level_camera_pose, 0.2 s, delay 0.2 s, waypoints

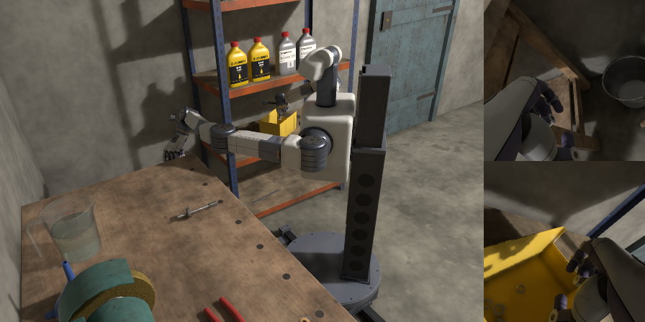R 176 888 2102, 3 97 25, 11 -25 96, 20, tips 17 22 106, 17 71 108, 6 43 74, -10 40 66, -21 39 59. L -361 781 1403, 0 100 0, 67 0 74, 17, tips 17 -24 106, 17 -69 108, 6 -43 74, -10 -40 66, -22 -39 60. Base. Camera 1015, -4 49 87, 100 7 0
R544722775503597525511475596020t500500500i500500500m500500500r500500500l500500500 L410695601500600500567500574017t500500500i500500500m500500500r500500500l500500500 B500500500

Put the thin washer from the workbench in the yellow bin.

R547715769503595530510470595020t500499500i501501500r500501499 L410696601500600500567500574018m500500499r500500499
